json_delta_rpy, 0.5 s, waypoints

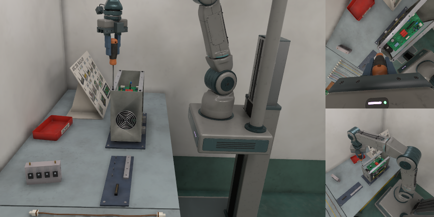R 521 109 403, 1 0 -100, -68 -73 0, 31. Base. Camera 388 1250 639, -6 -92 -38, -100 4 6

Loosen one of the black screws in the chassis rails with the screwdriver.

{"arm": {"position": {"x": 0.0, "y": 0.0, "z": -3.0}, "rotation": {"roll": 0.1, "pitch": 0.5, "yaw": 49.2}, "grip": 0.20}}
